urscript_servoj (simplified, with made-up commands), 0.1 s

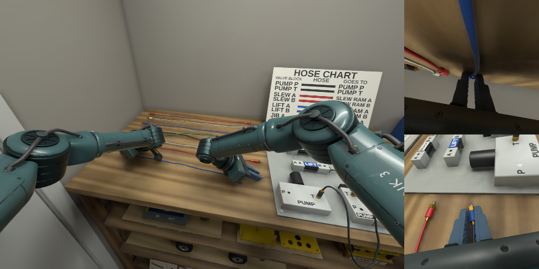R joints 94 -1 -134 64 85 -99 -32, 532 -185 895, 7 -81 -58, -100 -9 0, 11. L joints 84 15 -117 51 49 -82 -65, 665 313 895, 36 74 -57, -90 44 0, 11. Torso joints 401. Base. Head 0 34. Camera 118 0 1347, 83 0 -56, 0 -100 0
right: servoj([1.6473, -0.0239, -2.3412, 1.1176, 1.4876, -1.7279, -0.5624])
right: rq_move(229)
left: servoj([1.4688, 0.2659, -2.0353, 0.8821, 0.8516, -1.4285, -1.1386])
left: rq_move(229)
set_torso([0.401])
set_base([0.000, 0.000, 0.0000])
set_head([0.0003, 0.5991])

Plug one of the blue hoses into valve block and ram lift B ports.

right: servoj([1.7024, -0.0051, -2.3092, 1.1564, 1.5120, -1.7468, -0.5490])
right: rq_move(254)
left: servoj([1.5276, 0.2757, -2.0489, 0.9445, 0.9077, -1.4598, -1.1241])
left: rq_move(254)
set_torso([0.403])
